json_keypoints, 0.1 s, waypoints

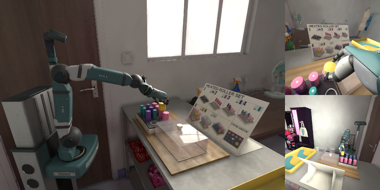R 564 195 193, 20 54 -82, 94 -34 1, 24, tips 15 20 124, 15 74 125, 6 44 63. Base. Camera 501 -704 550, -6 95 -32, 100 5 -2
{"arm": {"points": [539.9, 130.1, 290.4, 543.3, 202.8, 192.4, 585.0, 187.6, 192.7], "thumb": [15.1, 19.6, 124.1], "index": [14.7, 73.9, 125.3], "middle": [6.2, 44.2, 63.4]}, "base": [0.0, 0.0, 0.000]}

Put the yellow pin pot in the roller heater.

{"arm": {"points": [505.5, 120.1, 254.6, 515.2, 189.7, 156.3, 542.5, 179.8, 156.2], "thumb": [15.8, 32.1, 122.0], "index": [16.2, 61.2, 123.1], "middle": [6.1, 43.7, 64.0]}, "base": [-0.3, 0.0, 0.000]}
